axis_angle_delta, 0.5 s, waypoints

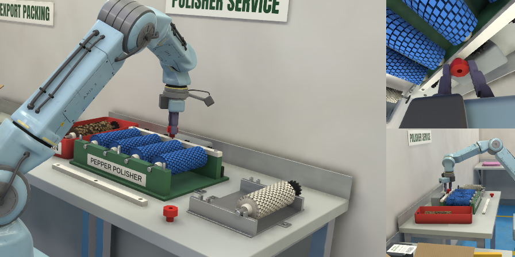R 614 60 103, 1 0 -100, 59 81 0, 30. Camera -361 -811 404, 75 62 -22, 65 -76 7

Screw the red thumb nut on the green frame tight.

position: -0.7 1.3 0.0; rotation: 0.01 0.00 -1.00 55.7; gripper: 0.0
